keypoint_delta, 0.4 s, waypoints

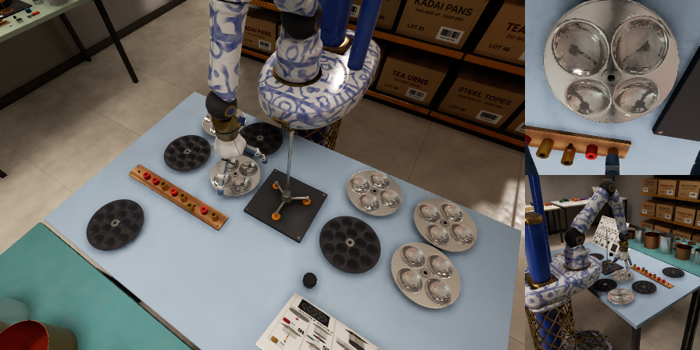R -108 679 512, 0 100 1, 65 0 -76, 142, tips 0 -98 137, 83 48 138, -86 50 136. Base. Camera 1515, -2 82 58, 100 3 0

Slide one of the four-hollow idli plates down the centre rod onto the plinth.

R496531504503503488505496502t500518509i485491509m516491510 B500500500
